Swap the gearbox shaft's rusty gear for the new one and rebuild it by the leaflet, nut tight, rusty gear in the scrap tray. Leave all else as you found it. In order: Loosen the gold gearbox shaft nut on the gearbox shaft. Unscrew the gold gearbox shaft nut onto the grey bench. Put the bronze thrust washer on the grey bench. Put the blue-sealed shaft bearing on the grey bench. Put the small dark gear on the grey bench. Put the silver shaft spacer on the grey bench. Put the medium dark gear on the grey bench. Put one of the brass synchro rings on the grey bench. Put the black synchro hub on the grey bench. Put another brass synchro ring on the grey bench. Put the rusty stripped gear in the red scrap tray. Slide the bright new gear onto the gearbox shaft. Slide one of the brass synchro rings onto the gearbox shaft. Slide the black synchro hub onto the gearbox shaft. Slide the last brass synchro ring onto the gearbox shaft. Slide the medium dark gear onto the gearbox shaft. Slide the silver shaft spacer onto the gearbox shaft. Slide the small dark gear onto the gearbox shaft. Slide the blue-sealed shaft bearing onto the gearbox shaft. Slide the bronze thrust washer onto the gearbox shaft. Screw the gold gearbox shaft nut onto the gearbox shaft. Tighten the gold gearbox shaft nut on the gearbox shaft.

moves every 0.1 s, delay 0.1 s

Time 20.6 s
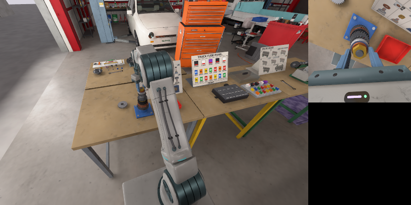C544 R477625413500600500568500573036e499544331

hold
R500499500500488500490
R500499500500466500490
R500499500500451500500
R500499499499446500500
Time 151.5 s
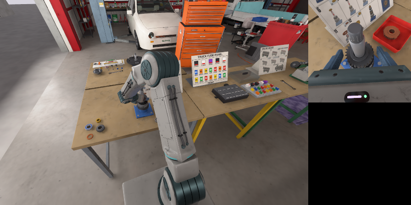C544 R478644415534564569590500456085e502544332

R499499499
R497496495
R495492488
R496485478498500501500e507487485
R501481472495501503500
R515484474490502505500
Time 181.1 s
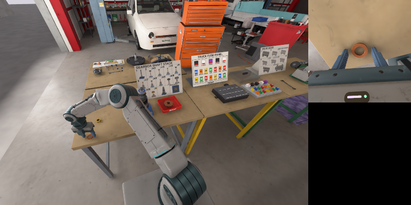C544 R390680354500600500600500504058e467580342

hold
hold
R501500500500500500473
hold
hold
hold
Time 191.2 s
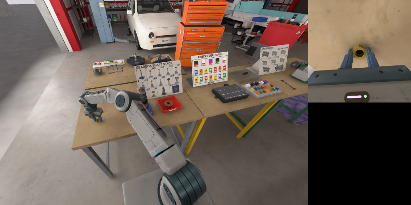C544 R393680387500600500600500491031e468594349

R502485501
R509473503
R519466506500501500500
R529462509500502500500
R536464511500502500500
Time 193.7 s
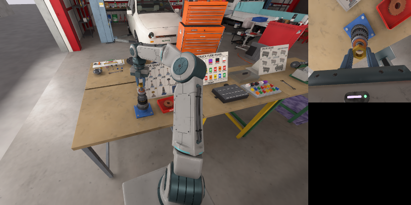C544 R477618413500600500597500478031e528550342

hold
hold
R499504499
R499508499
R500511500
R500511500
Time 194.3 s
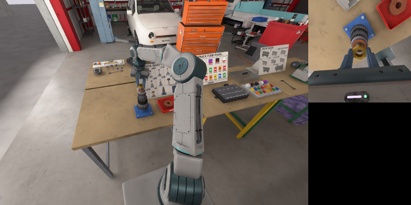C544 R477620413500600500597500478031e528550342

R500510500
R500508500
R500505500
hold
hold
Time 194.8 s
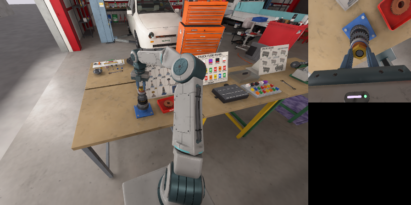C544 R477625413500600500597500478031e528551343

R500501500
R500502500
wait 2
R500502500500521500500
R500502500500543500500
R500503500500552500500
R501503500500553500500
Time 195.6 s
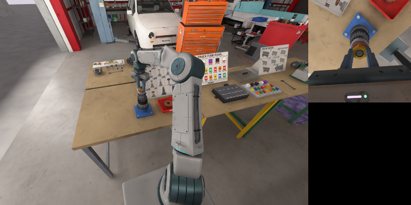C544 R477625413500600500581500442031e526550342

R501503500500553500500
R501503500500553500500
R501503500500553500500e491497496
R501503499500553500500
R501503499500553500500
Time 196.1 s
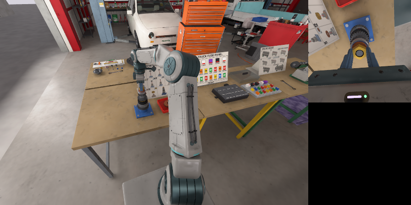C544 R477624414500600500498500400031e520547339

R501503499499553500500
R501503499499553500500
R501503499499553500500
R501503499499553500500
R501503499499553500500
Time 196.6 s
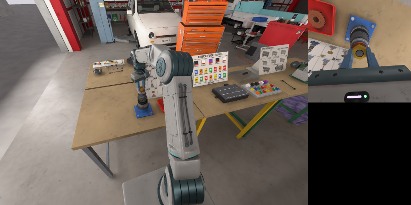C544 R477624414500600501416500445031e514545336

R501503498499553500500
R501503498499553500500
R500503498499553500500
R500504498500553500500
R500504498500553500500
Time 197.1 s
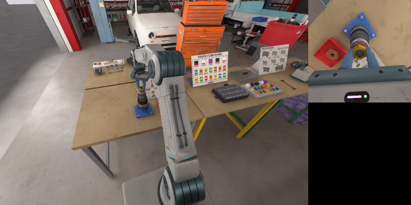C544 R477624414500600500407500538031e507544334

R500504498500553501500e493499498
R500504499500553501500
R500504499500553500500
R500504499500553500500
R500504499500553500500
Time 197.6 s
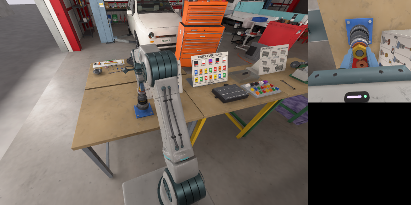C544 R477624414500600500479500598031e502544333

R500504499500552500500
R500504499500549500500
R500504499500532500500
hold
hold
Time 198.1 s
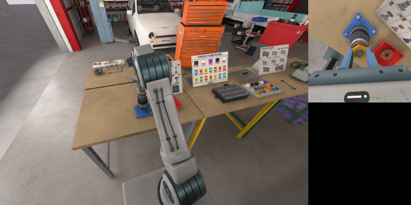C544 R477624414500600500552500586031e497544331

hold
R500504499500500500513
hold
hold
hold
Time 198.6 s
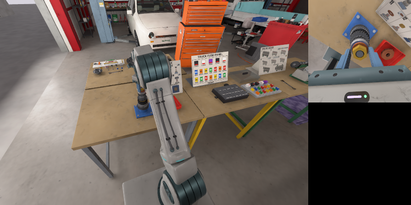C544 R477626413500600500552500585044e497544331

R500499500500488500500
R500500501500467500500
R500500501500452500500
R500500500500446500500
R500499500500446501500
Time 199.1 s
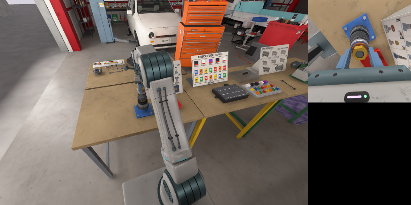C544 R477625413501600500503500600044e499544332

R500499500500446501500
R501500500500446500500
R500500499500445500500e514500505
R500500500500446500500
R501499500500446500500
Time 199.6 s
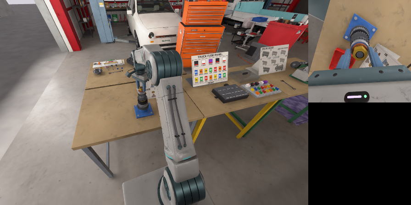C544 R477625413500600500417500555044e506544333

R500500500500446500500
R500500500500446500500
R500500500500446500500
R500500500500446500500
R500500500500446500500
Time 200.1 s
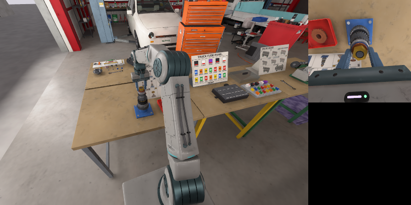C544 R477625413500600500408500460044e512544336

R500499500500445500500
R500499500500445500500
R500499500500446500500e514505506
R500500500500446500500
R500500500500446500500
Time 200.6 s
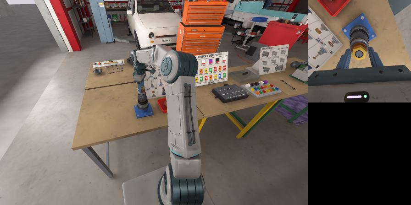C544 R477625413500600500485500401044e518546338

R500500500500446500500
R500500500500446500500
R500500500500446500500
R500499500501446501500
R500499500500446501500
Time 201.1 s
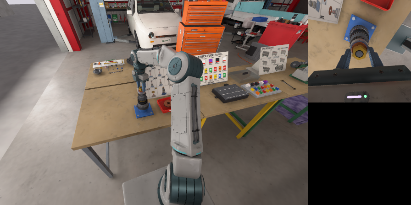C544 R477625413500600500576500435044e524549341

R501500500500446500500e514509508
R500500500500458500500
R500500500500479500500
hold
hold
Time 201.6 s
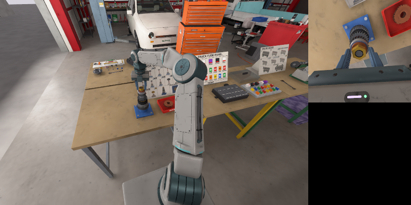C544 R478625413500600500600500498044e530552344

R499500500500500500477
hold
R500500500
hold
R500500500500504500490
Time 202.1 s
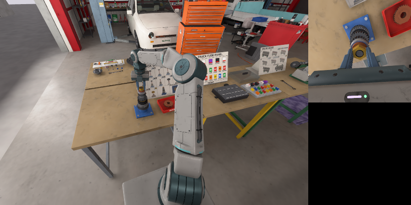C544 R477625413500600500600500498031e529552344

R500500500500523500490
R500500500500543500500
R500501500500552500500
R500501500500554500500
R500501500500554500500
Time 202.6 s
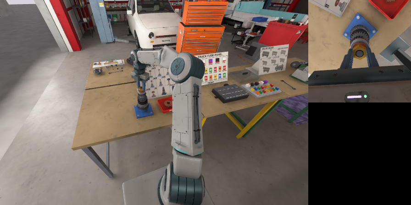C544 R477625413500600500580500440031e526550342

R500501499500554500500
R500501499500555500500e491495495
R501501499500555500500
R501501499500554500500
R501501499500554500500
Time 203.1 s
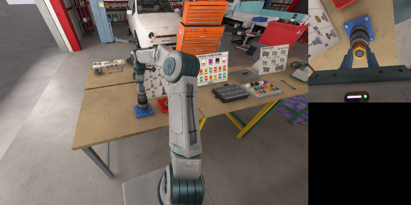C544 R477625413500600500492500400031e520547339

R500501499500554500500
R500501499500554500500
R500501499500554500500
R501501499500554500500
R501501499500555500500
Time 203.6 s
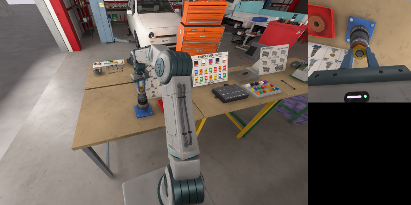C544 R477625413500600500412500453031e513545336

R501501499500555500500
R500502499500554500500
R500502499500554500500
R500502499500554500500e492500497
R500502499500554500500
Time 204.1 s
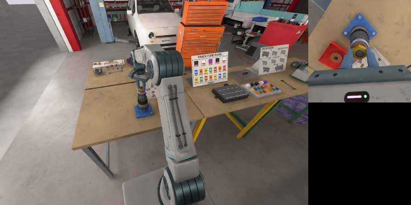C544 R477625414500600500414500550031e507544334

R500502499500554500500
R500502499500554500500
R500502499500554500500
R500502499500554500500
R500502499500555500500
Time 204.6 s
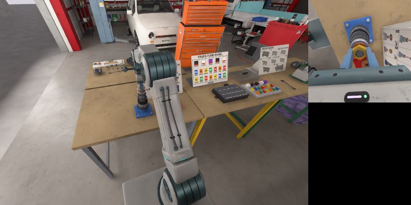C544 R477625413500600500496500600031e501544332

R500502499500551500500
R500502499500532500500
hold
hold
hold
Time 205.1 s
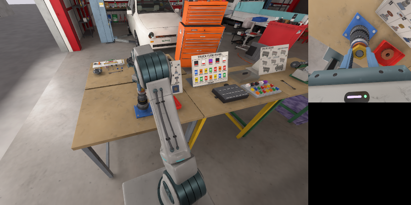C544 R477625413500600500552500585031e497544331

R500502499500500500513
hold
hold
hold
hold
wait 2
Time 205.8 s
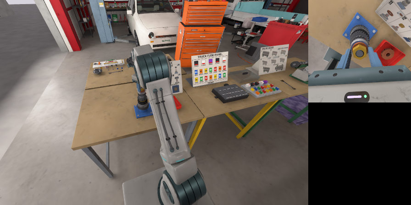C544 R477625413500600500553500585044e497544331

hold
R500500500500487500500
R500500500500466500500
R500500500500451500500
R501500500500447500500
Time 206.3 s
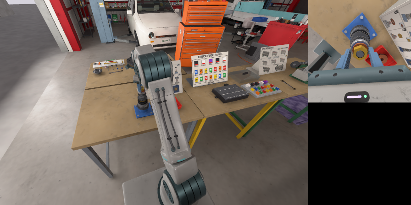C544 R477625413500600500523500597044e498544331

R500499500500446500500
R500499500500445500500
R500500500500446500500e515500505
R500500500500446500500
R501500500500446500500
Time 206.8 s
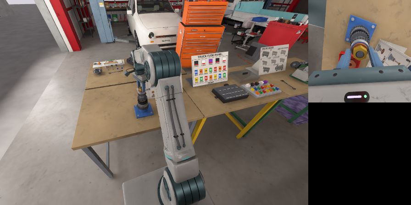C544 R477625413500600500430500571044e505543333

R500500500499446500500
R500500500499446500500
R500500500500446500500
R500500500500446500500
R500500500500446500500
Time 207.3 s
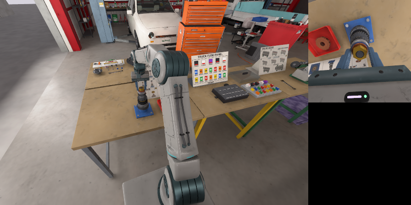C544 R477625413500600500402500479044e511544335

R500500500500445500500
R500499500500445500500
R500499500500446500500
R500500500500446500500
R500500500500446500500e515505507
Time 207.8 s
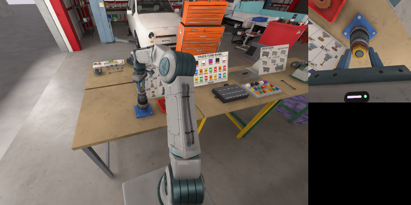C544 R477625413500600500466500406044e516545338

R500500500500446500500
R501500500500446500500
R500500500500446500500
R500500500500446500500
R500500500500446500500
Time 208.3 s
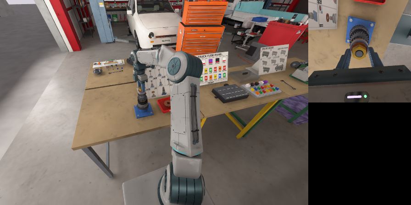C544 R477625413500600500561500421044e523548341

R500500500500446500500
R500500500500446500500
R500500500500458501500
R500500500500479501500
hold
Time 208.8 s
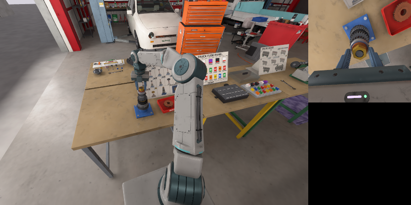C544 R477625413500600500600500496044e529552344

hold
R500500500500500500477
hold
hold
hold
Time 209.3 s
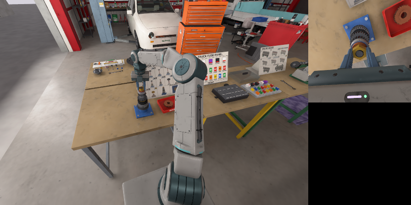C544 R477625413500600500600500498031e530552344

R500500500500504500490
R500500500500523500490
R500500500500543500500
R500500500500552500500e490494495
R500500500499554500500
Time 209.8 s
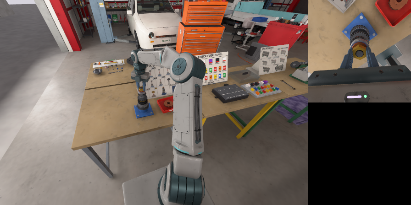C544 R477625413500600500590500457031e527550343

R500500500499554500500
R500500500500554500500
R501500499500555500500
R501501499499555500500
R501501499499554500500
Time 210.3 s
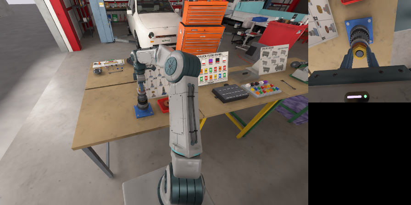C544 R477625413500600501512501401031e521547339

R501501499499554500500
R501501499499554500500
R501501499499554500500
R501501499499554500500e492498497
R500501499499555500500
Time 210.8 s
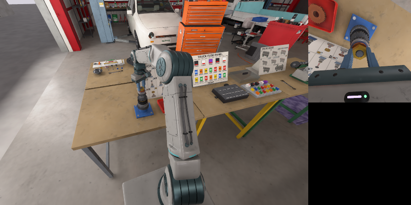C544 R477625414500600501423501437031e514545337

R500501499499555500500
R500501499500554500500
R500501499500554500500
R500501499499554501500
R500501499500554501500
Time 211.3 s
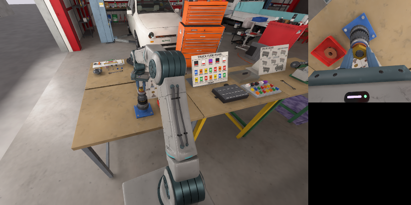C544 R477625414500600500405500532031e508544334

R500501499500554500500
R500501499500554500500
R500501499500554500500
R500501499500555500500
R500502499500555500500e492500497
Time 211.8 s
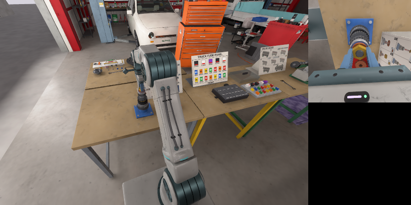C544 R477625413500600500476500597031e502544332

R500502499500554500500
R500502499500550500500
R500501499500532500500
hold
hold
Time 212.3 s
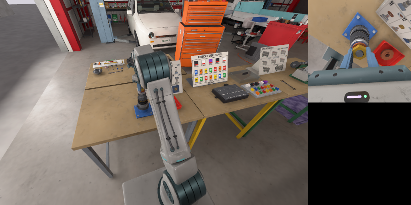C544 R477625413500600500552500585031e497544331

hold
R500501499500500500513
hold
R500501500
hold
R500500500500487500500
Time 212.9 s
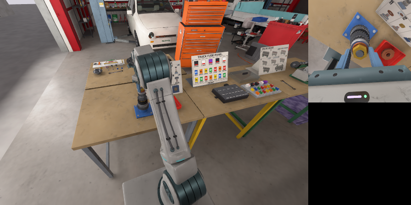C544 R477626413500600500552500585044e497544331

R500500500500466500500
R500500500500452500500
R501500500500447500500
R501500500500446500500
R500499500500445500500
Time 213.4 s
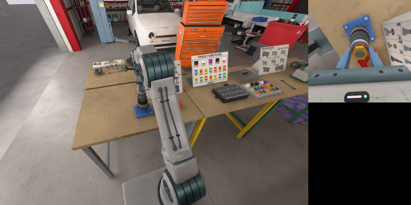C544 R477626413500600500493500600044e501544332

R500499500500445500500
R500500500500446500500
R500500500500446500500
R500500500499446500500
R500500500499446500500
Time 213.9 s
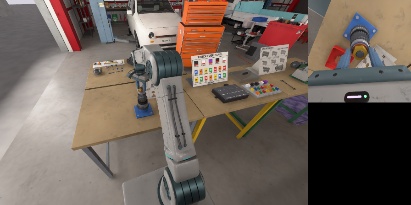C544 R477626413500600501412500547044e506544334

R500500500500446500500e515503505
R500500500500446500500
R501500500500446500500
R500500500500446501500
R499499500500446500500
